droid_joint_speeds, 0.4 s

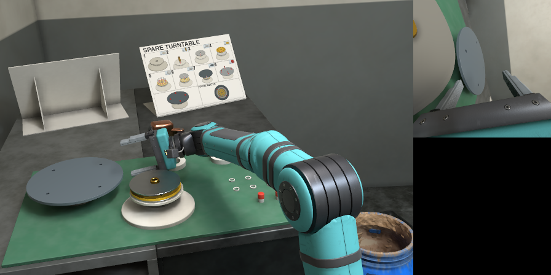R joints 0 16 91 84 68 -14, 882 210 120, 32 93 -19, 6 18 98, 89. Camera -316 416 701, 86 -31 -41, -37 -93 -5

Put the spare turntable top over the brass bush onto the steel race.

[0.00, 0.01, 0.02, 0.01, -0.01, -0.03, 0.19]
